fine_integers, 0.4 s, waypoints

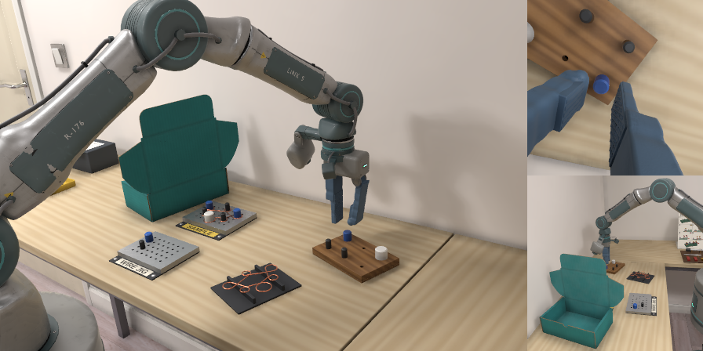R 693 -104 871, -1 2 -100, -14 99 2, 26. Base. Camera -92 -776 1372, 61 70 -36, 73 -68 -9
69331,-10423,87053,2132,-31261,-372,2613,0,0,0

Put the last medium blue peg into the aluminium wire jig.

69903,-10727,82898,2173,-31332,-313,2613,23,1,0
